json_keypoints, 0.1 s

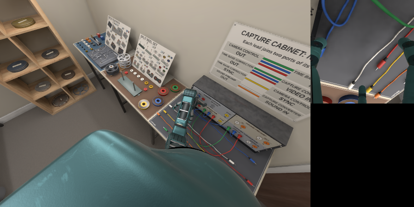R 523 160 899, -11 1 -99, -99 6 11, 148, tips 0 -84 153, 73 42 152, -73 42 152. Base. Camera 81 48 1614, 40 37 -84, 68 -73 0
{"arm": {"points": [536.2, 158.8, 1017.9, 606.7, 154.5, 889.6, 440.2, 165.4, 907.5], "thumb": [0.0, -84.1, 152.7], "index": [72.8, 42.0, 152.1], "middle": [-72.8, 42.0, 152.0]}, "base": [0.0, 0.0, 0.000]}

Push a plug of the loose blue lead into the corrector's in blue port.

{"arm": {"points": [537.2, 158.7, 1006.8, 608.1, 154.4, 878.9, 441.8, 165.4, 896.1], "thumb": [0.0, -84.9, 152.8], "index": [72.6, 41.8, 152.1], "middle": [-72.8, 41.9, 152.1]}, "base": [0.1, 0.0, 0.001]}
